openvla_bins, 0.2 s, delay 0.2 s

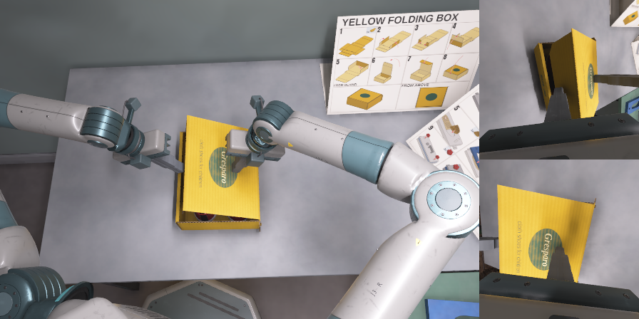R -8 19 1010, -30 36 88, 95 11 28, 0. L -158 19 1001, 46 33 82, 89 -19 -42, 0. Base. Camera 1080, -3 -38 -93

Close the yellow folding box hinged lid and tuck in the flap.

127 129 130 128 128 128 1 126 131 135 128 128 128 0 128 128 128
